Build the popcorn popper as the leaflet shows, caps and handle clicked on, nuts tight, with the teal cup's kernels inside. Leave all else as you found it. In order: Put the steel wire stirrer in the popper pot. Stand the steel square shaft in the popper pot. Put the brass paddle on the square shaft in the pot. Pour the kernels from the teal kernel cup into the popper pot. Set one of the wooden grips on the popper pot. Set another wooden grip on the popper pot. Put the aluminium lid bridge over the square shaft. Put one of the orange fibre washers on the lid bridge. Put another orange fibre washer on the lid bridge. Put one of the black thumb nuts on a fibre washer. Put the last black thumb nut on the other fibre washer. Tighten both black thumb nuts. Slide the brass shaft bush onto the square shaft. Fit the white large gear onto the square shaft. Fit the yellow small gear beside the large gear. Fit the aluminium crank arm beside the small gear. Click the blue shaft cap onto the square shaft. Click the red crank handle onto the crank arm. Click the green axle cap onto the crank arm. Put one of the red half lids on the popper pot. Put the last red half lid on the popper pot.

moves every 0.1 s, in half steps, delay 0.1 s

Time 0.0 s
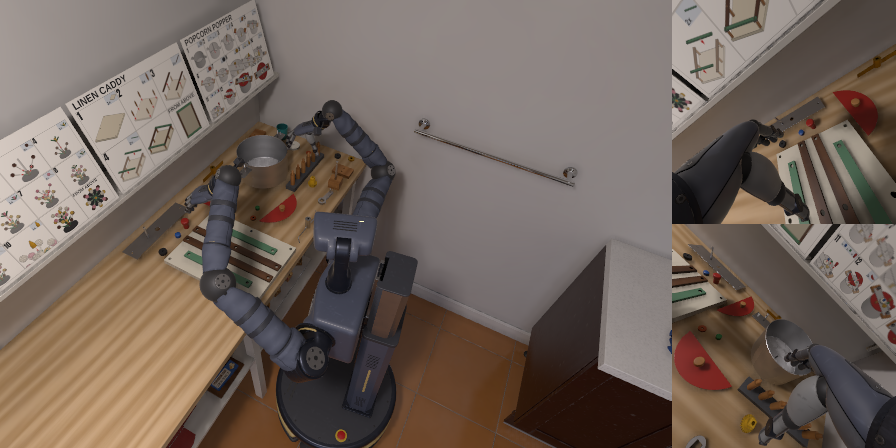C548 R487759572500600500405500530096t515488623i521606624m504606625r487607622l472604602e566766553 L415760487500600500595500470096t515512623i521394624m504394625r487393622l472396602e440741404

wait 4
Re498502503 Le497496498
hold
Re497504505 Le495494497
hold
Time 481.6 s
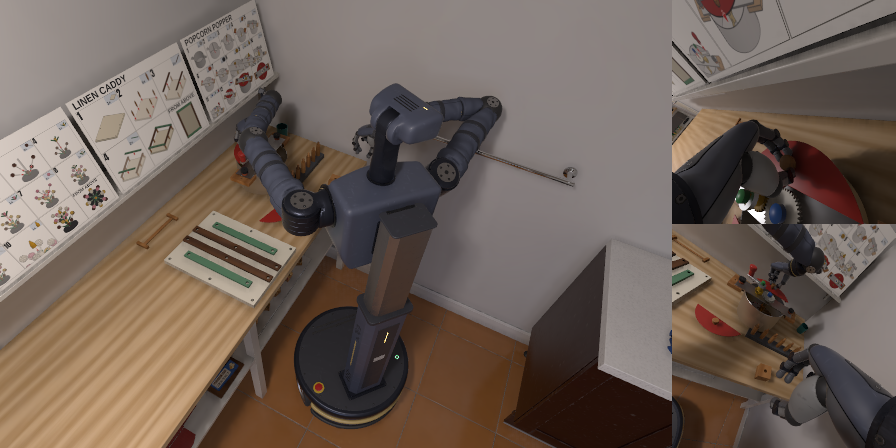C548 R544744555500600500420500561028t515525624i524568625m506569625r490541566l479539559e644693556 L430769593497600505594501533015t516466623i524436625m506436624r490457556l478458551e451712519

hold
L504510498502500501500
L507520497506498501500t500480492
L504522498
L501516498
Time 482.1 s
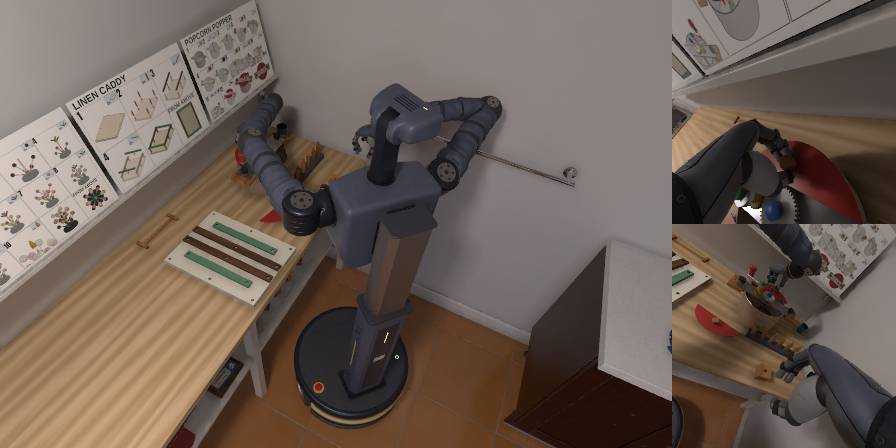C548 R544744555500600500420500561028t515525624i524568625m506569625r490541566l479539559e644693556 L431772592497600507594501534015t515466623i524436625m506436624r490457556l478458551e449713518

L497510501
L496504502
L496502502
L494502501
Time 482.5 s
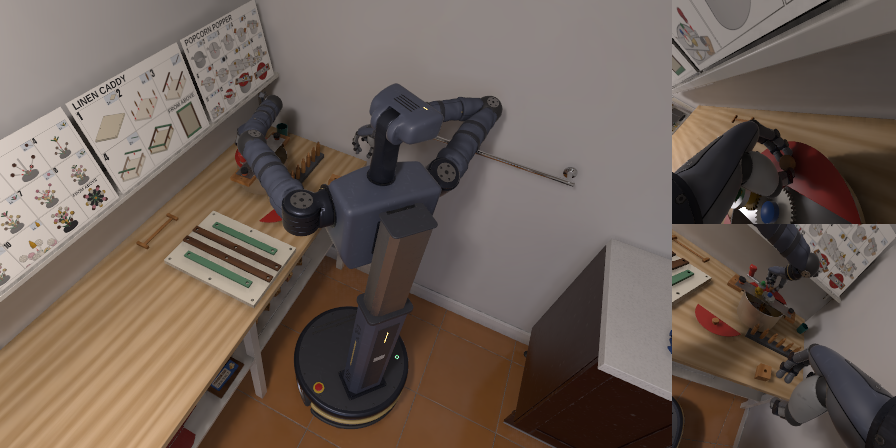C548 R545744555500600500420500561028t515525624i524568625m506569625r490541566l479539559e644693556 L430774593497600507594500534015t515466623i524436625m506436624r490457556l478458551e450714518

hold
L498504499
L501504498
L501504498
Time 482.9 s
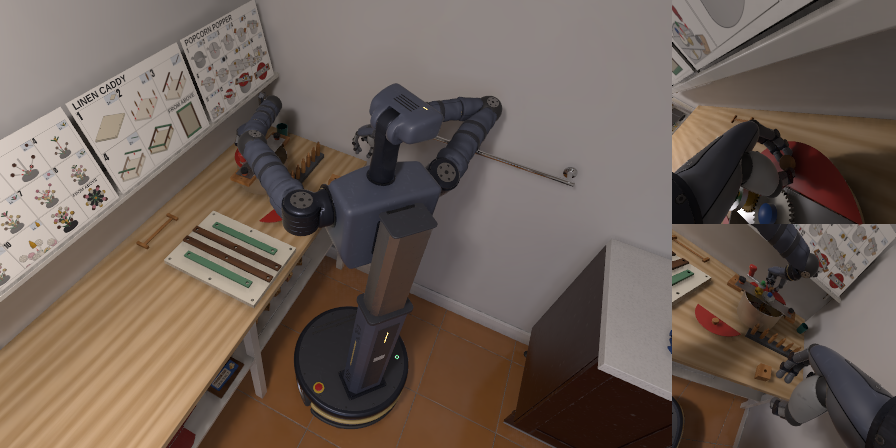C548 R544744555500600500420500561028t515525624i524568625m506569625r490541566l479539559e644693556 L430774593497600507594501534015t515466623i524436625m506436624r490457556l478458551e450715518

hold
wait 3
L498498499
L498496499500498500500
hold
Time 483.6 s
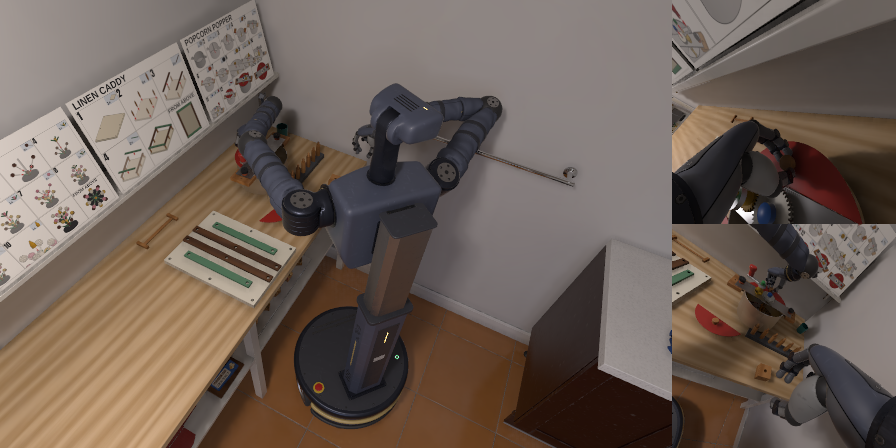C548 R545744555500600500420500561028t515525624i524568625m506569625r490541566l479539559e644693556 L430775593497600507594501535015t515466623i524436625m506436624r490457556l478458551e450715518

L499500497500498500500
hold
L499502497
hold
